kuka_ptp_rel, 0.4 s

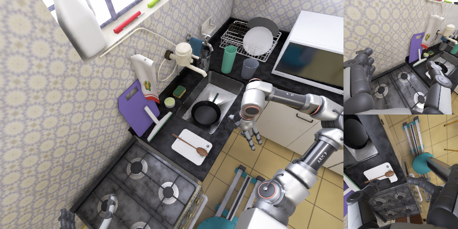R joints 40 116 -22 119 -62 97 35, 295 -470 292, 0 0 -100, -95 31 1, 33, tips 0 -30 129, 23 102 129, 0 21 131, -23 102 129. L joints 149 54 -117 116 -94 30 -46, 557 132 489, 79 -55 -26, -57 -82 0, 121, tips 0 70 145, 23 -69 147, 0 -69 147, -23 -69 147. Torso joints 715. Base. Camera 283 -19 1070, 37 -38 -84, -81 -58 -9

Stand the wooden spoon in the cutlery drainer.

R: PTP_REL {A1 -0.07, A2 -0.41, A3 -0.24, A4 -0.29, A5 -0.15, A6 -0.16, A7 -0.36}
R: GRIP(23.9)
R: SET_thumb({thumb_x 0.0, thumb_y 4.0, thumb_z -1.1})
R: SET_middle({middle_x 0.0, middle_y -3.3, middle_z -1.6})
L: GRIP(121.5)
